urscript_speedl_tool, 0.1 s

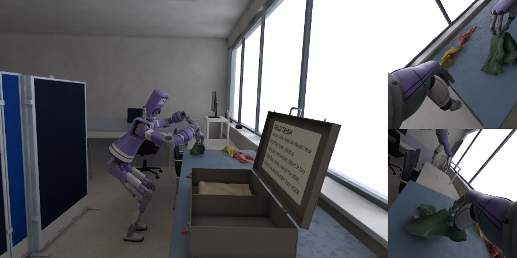R 62 425 2316, 13 95 28, 37 -31 87, 3, tips 19 41 123, 25 59 126, 4 58 125, -13 54 122. L 9 371 2626, 0 100 -1, -95 0 32, 49, tips 15 -15 125, 21 -79 126, 4 -79 125, -13 -80 122. Base. Camera 543, 0 12 99, 100 -3 0

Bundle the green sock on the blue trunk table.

speedl(in_tool([-0.021, -0.072, 0.028, -0.07, -0.01, 0.00]), a=5) # right
rq_move(255) # right
set_thumb([0.000, 0.000, 0.000]) # right
set_index([0.000, 0.000, 0.000]) # right
set_middle([0.000, 0.000, 0.000]) # right
set_ring([0.000, 0.000, 0.000]) # right
speedl(in_tool([0.000, 0.000, 0.000, 0.00, 0.00, 0.00]), a=5) # left
rq_move(124) # left
set_thumb([0.000, 0.000, 0.000]) # left
set_index([0.000, 0.000, 0.000]) # left
set_middle([0.000, 0.000, 0.000]) # left
set_ring([0.000, 0.000, 0.000]) # left
set_base([0.000, 0.000, 0.00])
